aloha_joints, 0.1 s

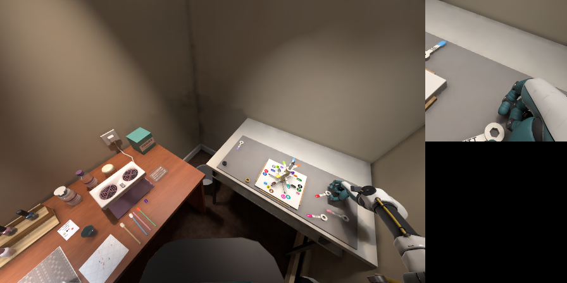R joints -3 56 62 90 -34 -5, 387 -612 806, 21 37 -90, 87 -50 0, 21, tips 17 22 106, 17 72 107, 6 44 74, -10 40 66, -21 39 59. Torso joints 411. Base. Camera 75 -8 1516, 70 -1 -71, -2 -100 0
[-0.045, 0.973, 1.078, 1.574, -0.597, -0.091, 0.22, 0.017, 0.022, 0.106, 0.017, 0.072, 0.107, 0.006, 0.044, 0.074, -0.010, 0.040, 0.066, -0.021, 0.039, 0.059, 0.411, 0.000, 0.000, 0.000]

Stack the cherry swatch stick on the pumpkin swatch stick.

[-0.012, 0.946, 1.034, 1.573, -0.608, -0.134, 0.22, 0.017, 0.021, 0.106, 0.016, 0.072, 0.107, 0.006, 0.044, 0.074, -0.010, 0.040, 0.066, -0.022, 0.039, 0.060, 0.411, 0.000, 0.000, 0.000]
